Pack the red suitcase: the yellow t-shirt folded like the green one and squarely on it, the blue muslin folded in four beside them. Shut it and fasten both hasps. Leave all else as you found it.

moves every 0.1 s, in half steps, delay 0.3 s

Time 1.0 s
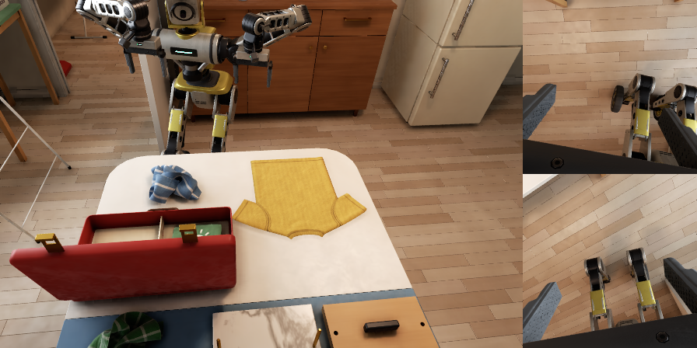C543 R406648540500600500401500515110e351606585 L498658548500600500401500515110e541617604

hold
R500496500 L500496500
R500486500e500486500 L500486500e500486500
R500472500e500470500 L500470500e500470500
R500458500e500460500 L500458500e500460500
R500450500e502456500 L500450500e498454500
R500450500e502456500 L500450500e498454500
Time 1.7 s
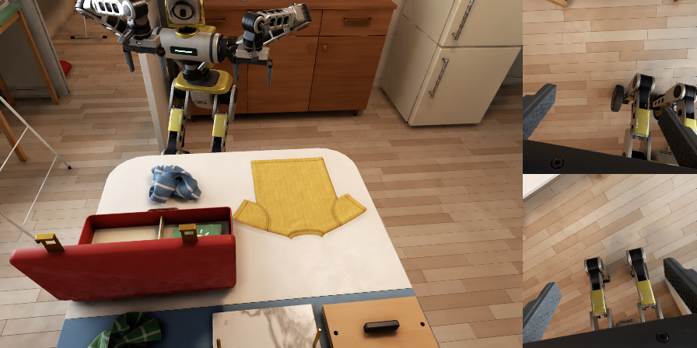C543 R406644540500600500401500515110e351603585 L498655548500600500401500515110e541614604

R500454500e502458500 L500454500e498456500
R500458500e500460500 L500460500e500458500
R500460500e500458500 L500460500e500460500
R500462500e500458500 L500462500e500460500
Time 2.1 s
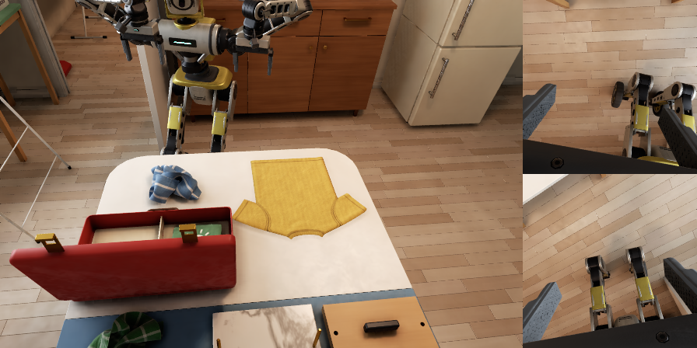C543 R406634540500600500401500515110e351594585 L498644548500600500401500515110e541604604

R500460500e500460500 L500460500e500460500
R500460500e500460500 L500460500e500460500
R500462500e500460500 L500462500e500460500
R500462500e500460500 L500462500e500460500
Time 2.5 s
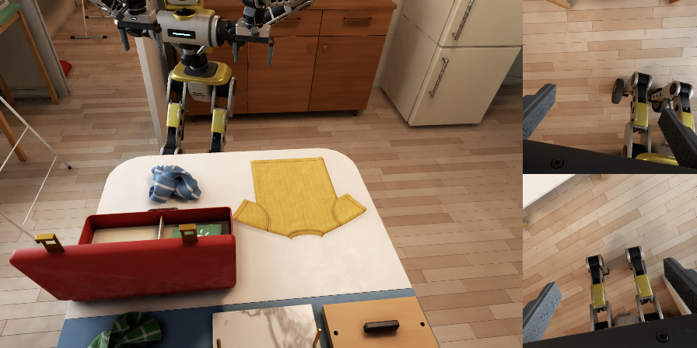C543 R406624540500600500401500515110e351585585 L499634547500600500401500515110e541595604

R500466500e498462500 L500466500e502464500
R500478500e496468498 L500478500e504470498
R500492500 L500492500
hold
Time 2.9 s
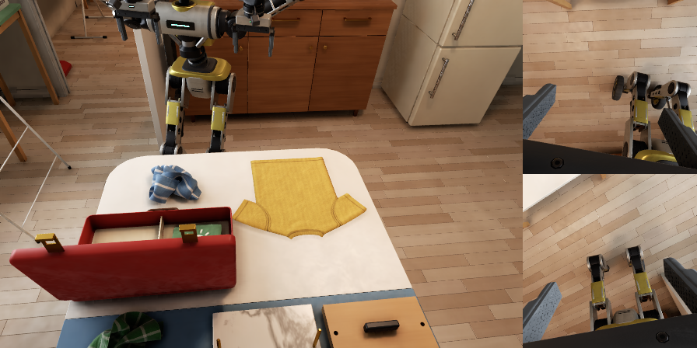C543 R406616540500600500401500515110e351576585 L499627548500600500401500515110e541586604

hold
hold
hold
hold
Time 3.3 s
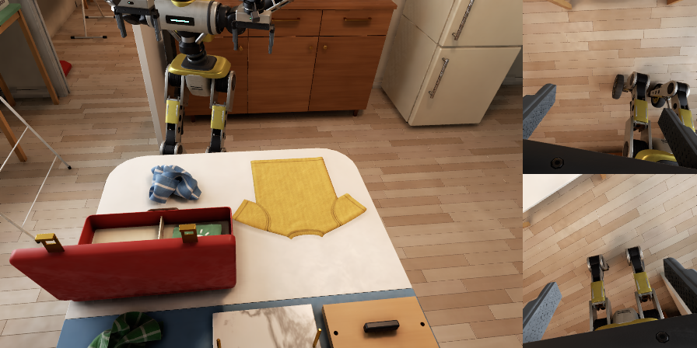C543 R406615540500600500401500515110e351574585 L498626548500600500401500515110e541584604

B500500504
B500500511
B500500519
B500500527
B500500534
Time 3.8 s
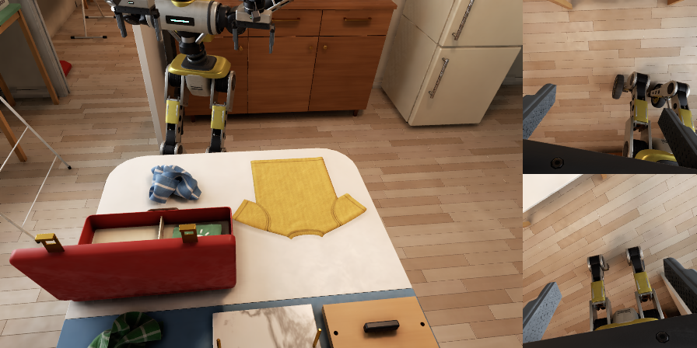C543 R407615540500600500401500514110e352574584 L500626549500600500401500513110e542584606

B500500540
R502500500 L502500502 B500500547
B500500553
B500500559
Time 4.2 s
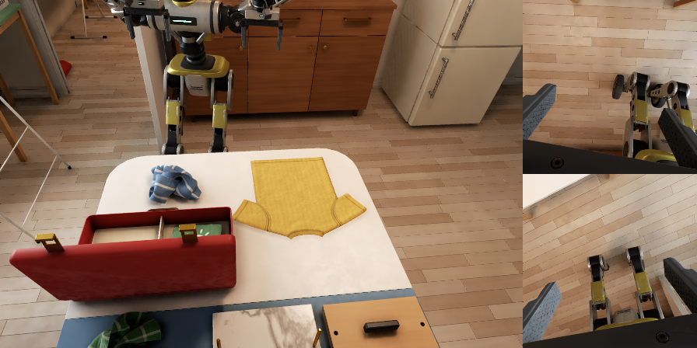C543 R417615538500600500400500504110e357574576 L508626556500600500400500504110e545584617

B500500564
B500500568
B500500572
B500500576
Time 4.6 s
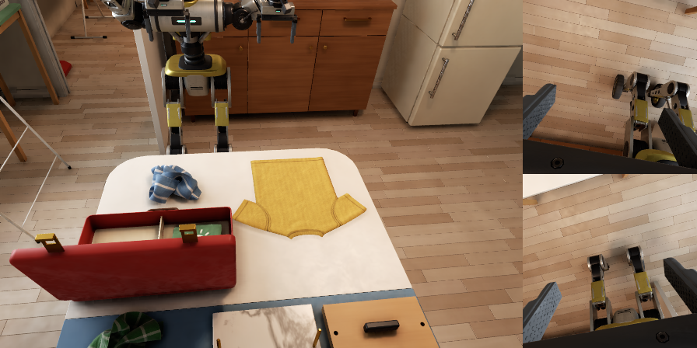C543 R435615538500600500401500486110e370574565 L522626572500600500401500486110e547585638

B500500579
B500500581
R502500500 B500500582
B500500583
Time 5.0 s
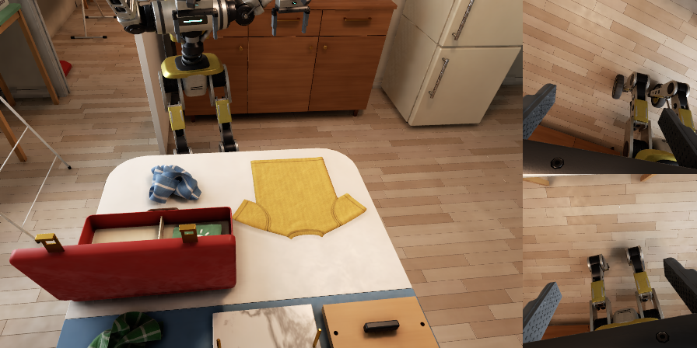C543 R461615544500600500408500461110e388574554 L536626599500600500408500461110e544585666

B500500583
B500500582
B500500581
B500500579
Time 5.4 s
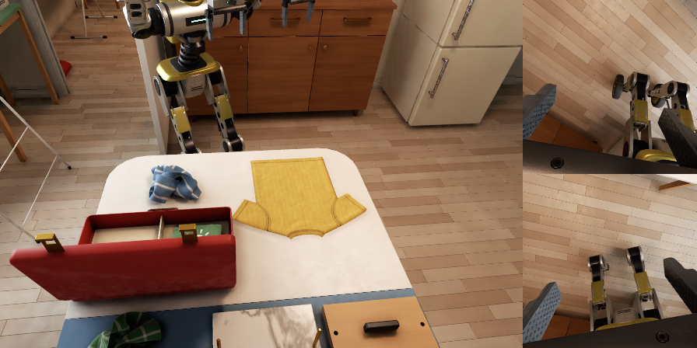C543 R481615553500600500419500441110e411574546 L542626623500600500419500441110e533585694

B500500576
B500500573
B500500569
B500500565
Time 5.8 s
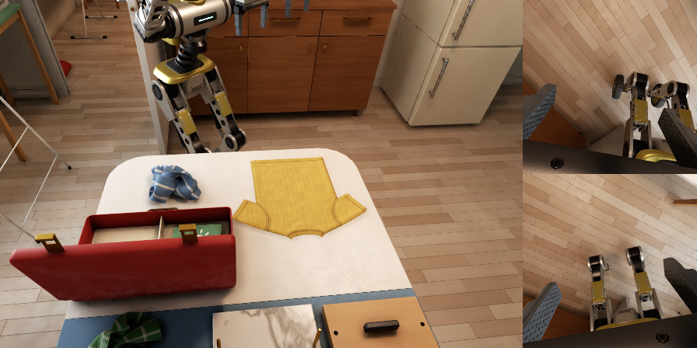C543 R500615569500600500435500424110e434574545 L542626651500600500436500424110e517585718

B500500559
R498498498 B500500554
B500500548
B500500542
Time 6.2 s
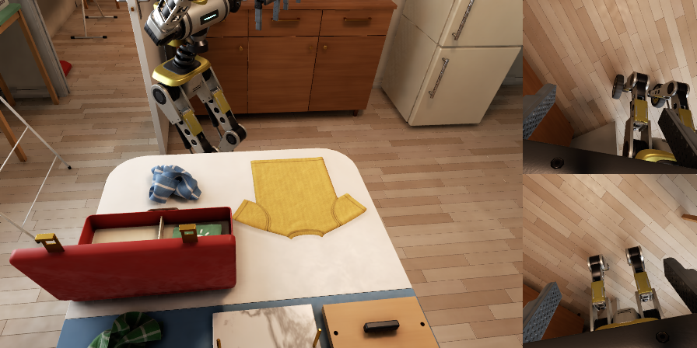C543 R513615585500600500452500412110e452574548 L538626674500600500452500412110e499585734

B500500534
B500500527
L500500498 B500500520
B500500513
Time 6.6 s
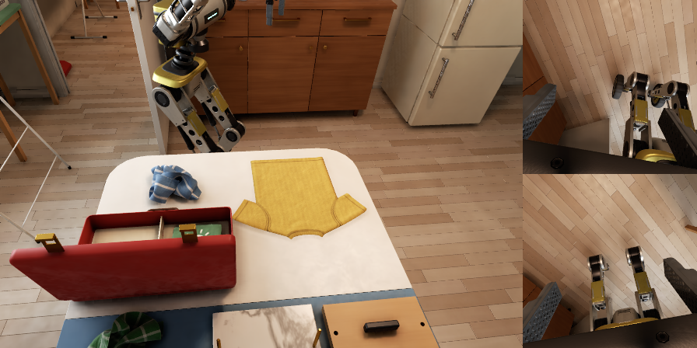C543 R519615596500600500464500407110e464574552 L532626688500600500464500407110e486585742

R500502498 L502500498 B500500506
B505500501
R500500498 B516500499
B528500499
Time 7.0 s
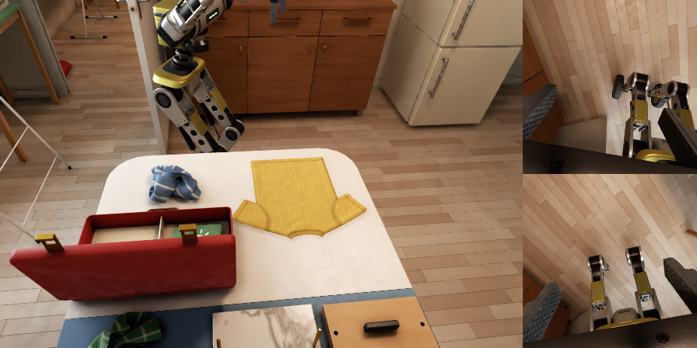C543 R521615600500600500468500405110e467574553 L530626692500600500468500405110e482584744

L504502498 B539500500
B549500500
B556500500
B561500500
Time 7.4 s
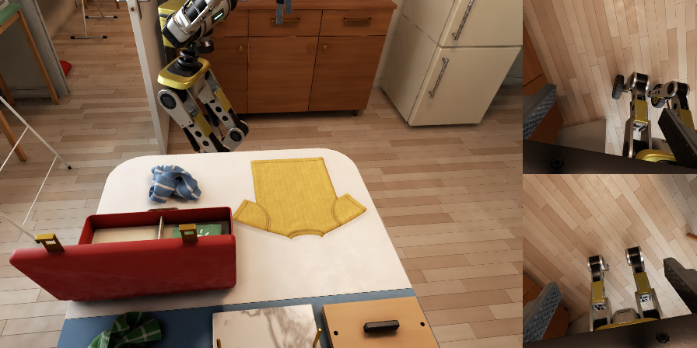C543 R531615596500600500468500405110e477574550 L540626689500600500468500405110e492584741

B564500499
B564500499
B562500500
B557500500
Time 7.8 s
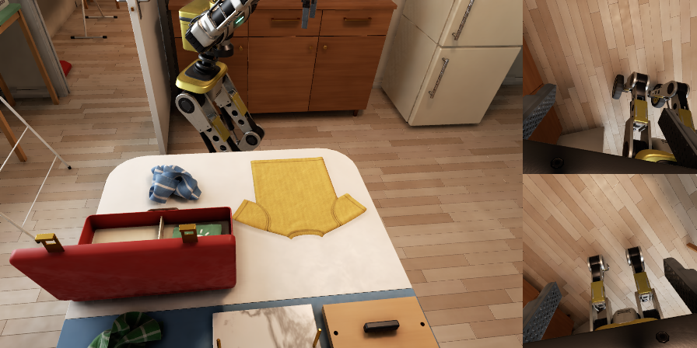C543 R556615587500600500468500405110e502574541 L565626680500600500468500405110e517584732

B551500499
B543500499
B533500500
B521500500
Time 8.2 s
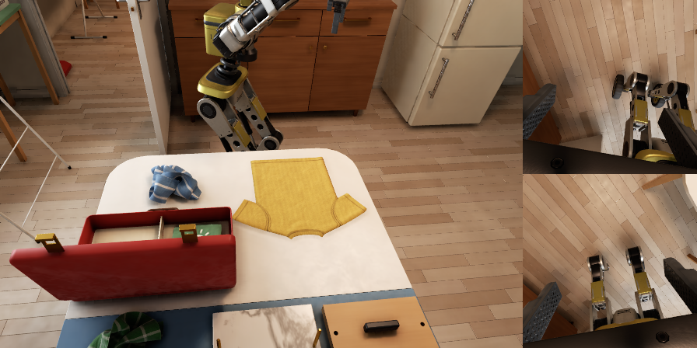C543 R580615579500600500467500405110e526574533 L590626671500600500468500405110e542584724

B509500500
B502500497
B502500490
B505500480
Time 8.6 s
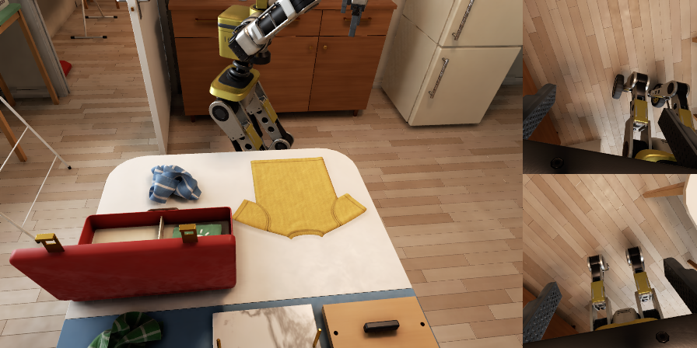C543 R590615575500600500467500405110e536574529 L600626668500600500467500405110e552584720

R502502498 B508500471
B510500463
B512499456
R500500498 L500500498 B514499449
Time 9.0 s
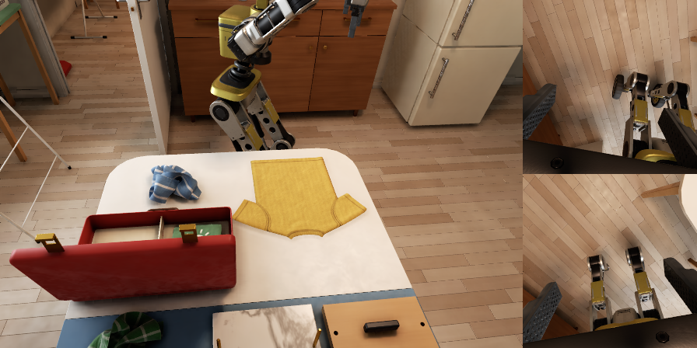C543 R589615570500600500462500407110e533574527 L604626662500600500462500407110e559584717

B516499442
L502500498 B517499436
B518499431
B519499427
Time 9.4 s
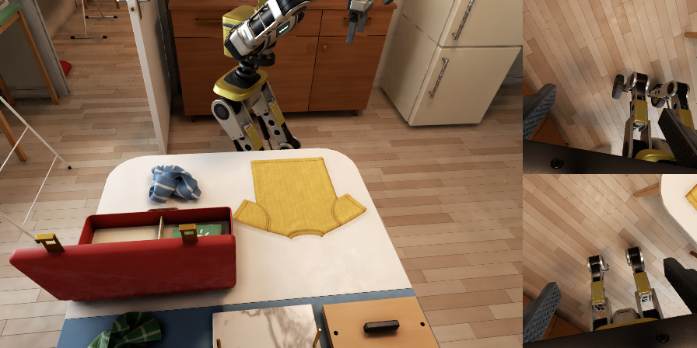C543 R586615554500600500449500414110e524574520 L615626642500600500449500414110e579584703

B520499423
B521498421
R498500500 B521498419
B521498419
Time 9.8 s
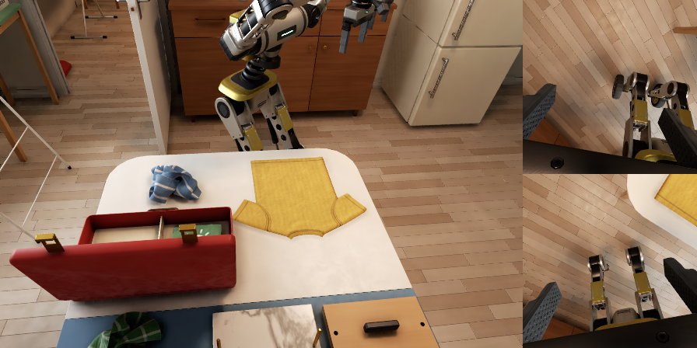C543 R578615532500600500431500428110e510574513 L626626612500600500431500428110e604584679

B521499419
B521499421
B520499423
B519498426
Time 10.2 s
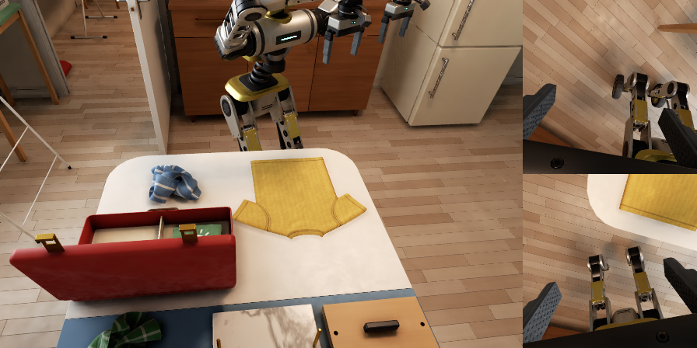C543 R561615508500600500414500450110e493574508 L629626572500600500414500449110e625584647

B518498430
B517499436
B515500442
L500500502 B513499448
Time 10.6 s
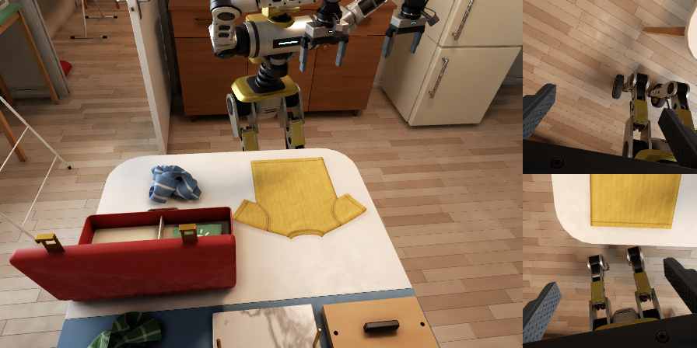C543 R545615494500600500405500467110e476574508 L625626543500600500405500467110e636584613

B511499455
R500500500 B510500463
B508500472
B505500480
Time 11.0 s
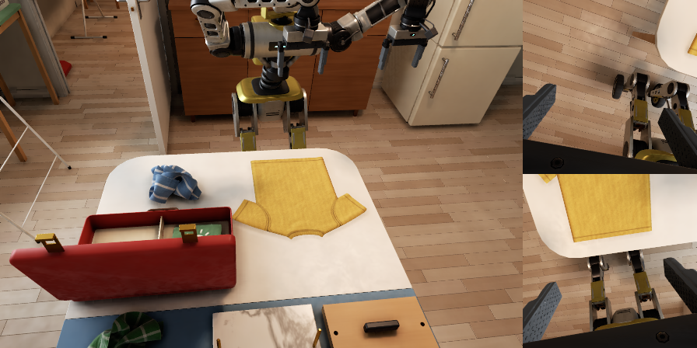C543 R529615485500600500401500485110e465574511 L616626519500600500401500484110e640584588

B503500488
R502498502 L502498504
R502500500
hold
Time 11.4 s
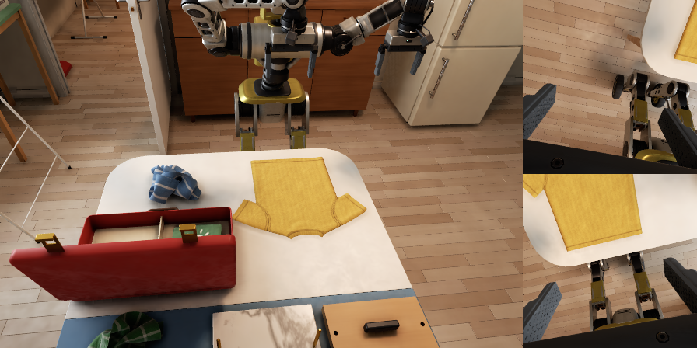C543 R525615483500600500401500490110e460574512 L613626513500600500401500490110e640584578

hold
hold
hold
hold
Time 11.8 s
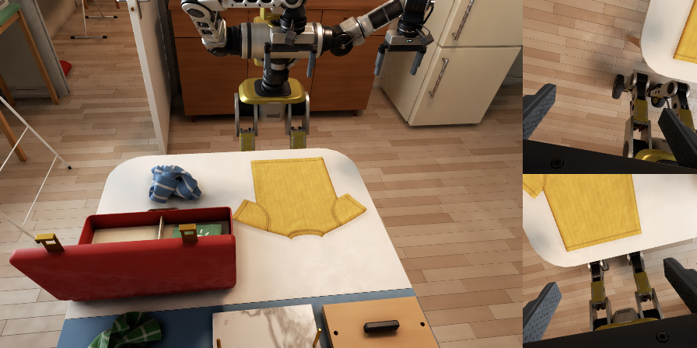C543 R525615483500600500401500490110e461574512 L613626513500600500401500490110e640584578

B507500501
B522500503
B537500504
B546500505
B544500505
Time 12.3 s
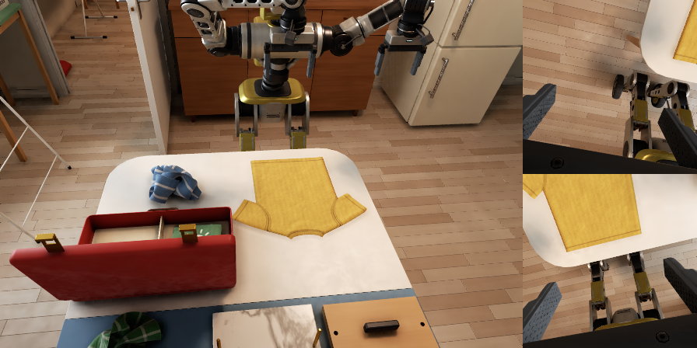C543 R526615480500600500401500489110e461574508 L614625510500600499401500489110e641584575

B533500504
B516500501
hold
hold
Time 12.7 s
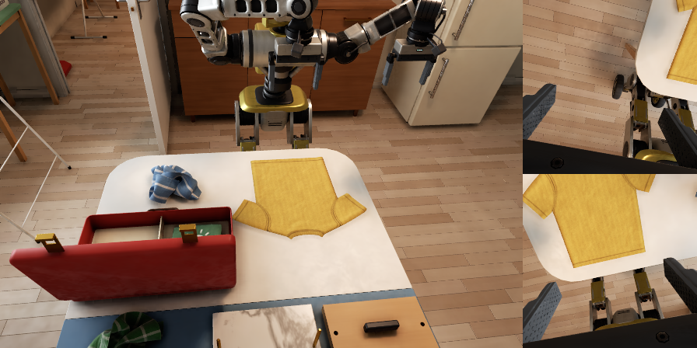C543 R529616462500600500401500488110e464574489 L616626493500600500401500488110e643584559

hold
hold
hold
hold
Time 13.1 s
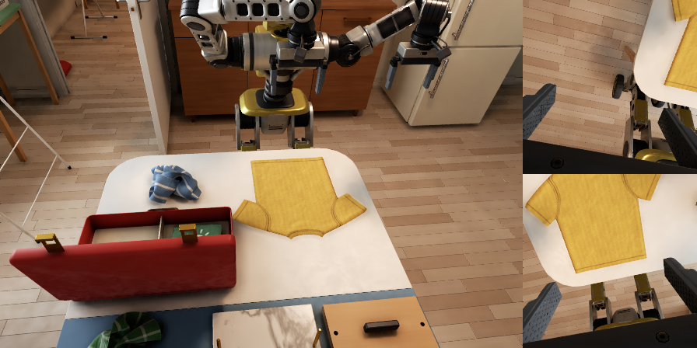C543 R529615461500600500401500488110e464574488 L617625492500600500401500488110e643584558

hold
R504502502502502498500
R510502506504504494500
R518504511506508490500
R526506515510512486500e496504498
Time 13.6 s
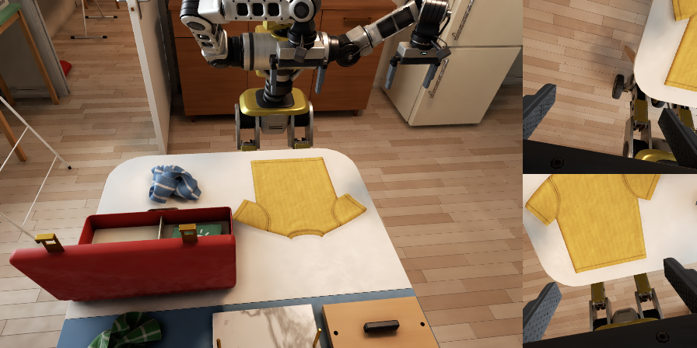C543 R529616461500600501401500489110e464574488 L617626492500600500401500488110e643584558

R531506519517516481500e496504498
R539504523521522477500e494506496
R547502528525526475500e494508492
R555496532531530473500e492510492
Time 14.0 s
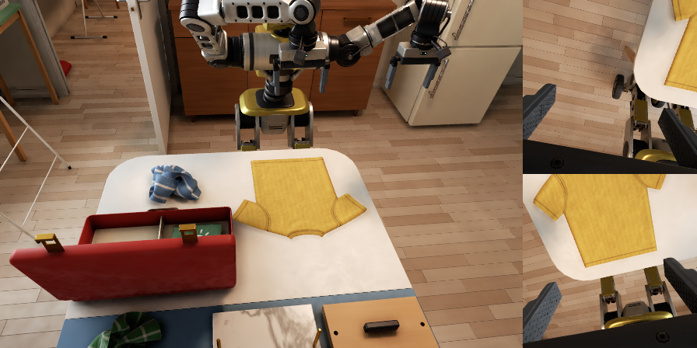C543 R534617463509599507401509496110e463575488 L617626492500600500401500488110e643585558

R559488534537536469500e490512490
R563480532545542470500e488514490
R565468530553546470500e490514490
R565458524561550470500e488516490
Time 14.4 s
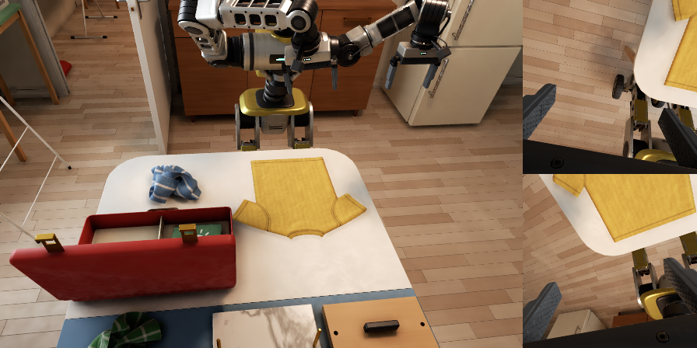C543 R545616469531592522406527521110e462577486 L617626492500600500401500488110e643584558

R566448514569554470500e486518490
R562438502577558473500e486520488
R557432486587560477500e484520487
R549428466595560479500e484520487
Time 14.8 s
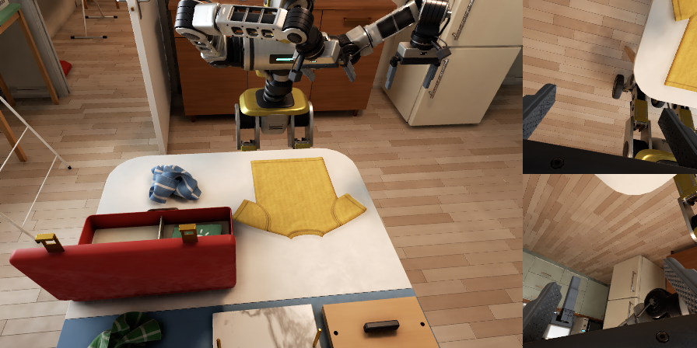C543 R559609475562568540428527564110e460580484 L617626492500600500401500488110e643584558

R540432445605560482500e484524487
R529440423613560482500e482526487
R515454404621558484500e482526487
R502474390627556486500e482524489
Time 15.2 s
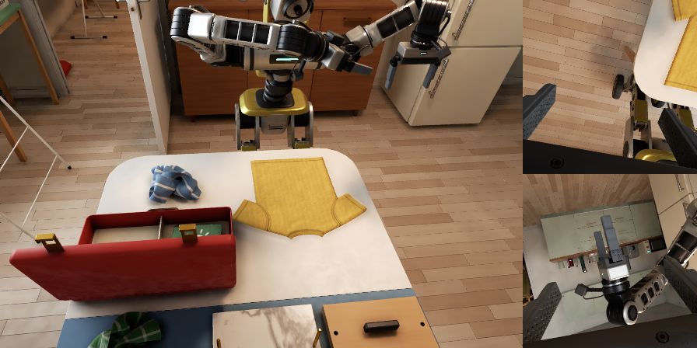C543 R571594470589528537467480592110e457585481 L617626492500600500401500488110e643584558

R490500378631554486500e482524491
R478528373635554487500
R466558377639552487500
R458586390639552485500
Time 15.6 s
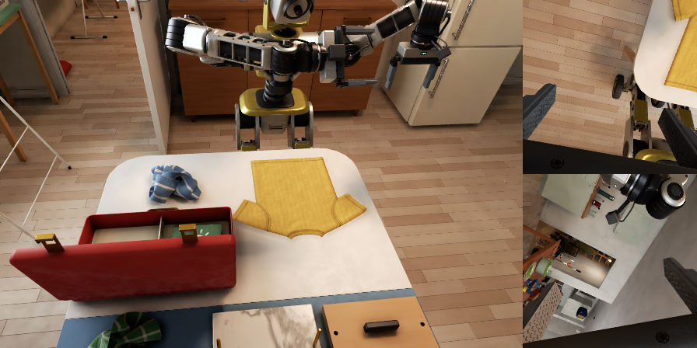C543 R573586445600495498495406535110e454590479 L617626492500600500401500488110e643584558

R449612408639552487500
R442634432638552489500
R436644454630556492500
R427642469612556502500
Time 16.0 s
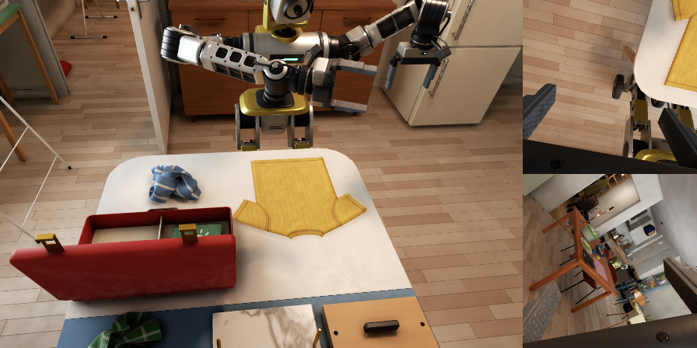C543 R565601424593505462484415449110e450596477 L617626492500600500401500488110e643584558

R421626479590552511500
R418610491573550517500e490520496
R418596501563546520500e490524496
R416584507555542522500e492522496
